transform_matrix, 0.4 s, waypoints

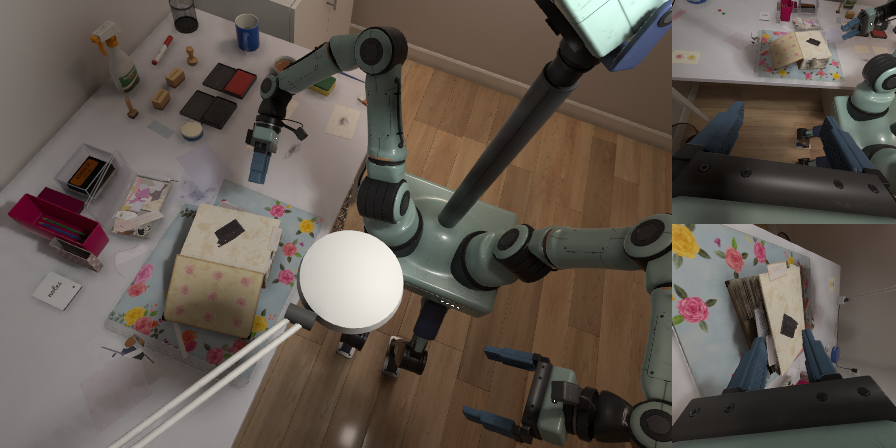R -30 -485 158, 83 14 -54, 54 9 84, 44. L 307 83 401, -8 -78 -62, -99 13 -4, 94. Camera 525 -157 1104, -48 -9 -87, -36 93 10
right matrix: -0.165 0.536 0.828 -0.030 0.986 0.089 0.139 -0.485 0.001 0.840 -0.543 0.158; gripper: 0.044
left matrix: -0.108 -0.991 -0.077 0.307 -0.609 0.128 -0.783 0.083 0.785 -0.037 -0.618 0.401; gripper: 0.094

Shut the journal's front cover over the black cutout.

right matrix: -0.157 0.533 0.831 -0.105 0.988 0.084 0.133 -0.498 0.001 0.842 -0.540 0.192
left matrix: -0.108 -0.991 -0.077 0.307 -0.610 0.127 -0.782 0.083 0.785 -0.038 -0.618 0.401
